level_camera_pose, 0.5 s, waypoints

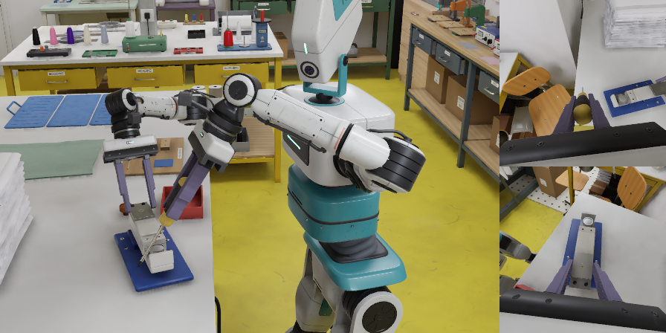R -272 691 1388, 20 84 -51, -93 0 -36, 50. L -153 548 1087, -53 84 -14, -26 0 97, 29. Base. Camera 791, -1 39 92, 100 1 0
R432673597520584449407500464050 L462637522447584486474500597029 B500500500

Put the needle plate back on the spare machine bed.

R435668590520584449407500464038 L462637522447584486474500597010
